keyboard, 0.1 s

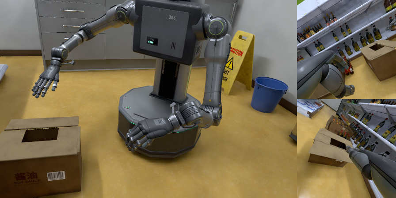R -511 660 1182, -1 99 -12, -21 -12 -97, 35, tips 66 123 88, 32 170 115, 5 182 121, -21 173 116, -47 144 105. L 10 589 697, -42 91 -1, 86 40 32, 55, tips 18 -19 148, 25 -92 149, 5 -92 149, -15 -94 145, -33 -96 130. Camera 1001, 5 48 88, 100 -9 0

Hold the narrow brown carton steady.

R> d1 f15 w3 k1 q1 L> a20 f10 w7 e3 j2
